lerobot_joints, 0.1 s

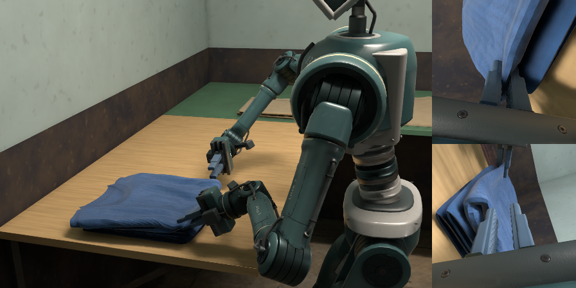R joints 73 51 -124 81 -162 -60 -45, 423 -149 895, 1 99 -14, 11 13 99, 18. L joints 14 33 -67 117 -36 -72 168, 425 105 856, 90 0 -44, -44 2 -90, 8. Torso joints 442. Base. Camera -21 1254 1489, 28 -90 -33, -96 -28 -3
{"right_j1.pos": 73.4, "right_j2.pos": 50.6, "right_j3.pos": -124.0, "right_j4.pos": 81.0, "right_j5.pos": -162.1, "right_j6.pos": -60.0, "right_j7.pos": -45.4, "right_grip.pos": 16, "left_j1.pos": 14.0, "left_j2.pos": 33.2, "left_j3.pos": -66.7, "left_j4.pos": 117.4, "left_j5.pos": -36.4, "left_j6.pos": -71.9, "left_j7.pos": 168.0, "left_grip.pos": 7, "t1.pos": 442.2, "forward.pos": 0.0, "left.pos": 0.0, "turn_left.pos": 0.0}

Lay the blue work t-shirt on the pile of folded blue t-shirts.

{"right_j1.pos": 74.4, "right_j2.pos": 50.8, "right_j3.pos": -124.2, "right_j4.pos": 81.6, "right_j5.pos": -162.4, "right_j6.pos": -59.9, "right_j7.pos": -44.5, "right_grip.pos": 22, "left_j1.pos": 14.0, "left_j2.pos": 33.2, "left_j3.pos": -66.7, "left_j4.pos": 117.4, "left_j5.pos": -36.4, "left_j6.pos": -71.9, "left_j7.pos": 168.0, "left_grip.pos": 6, "t1.pos": 442.1, "forward.pos": 0.0, "left.pos": -0.2, "turn_left.pos": 0.0}
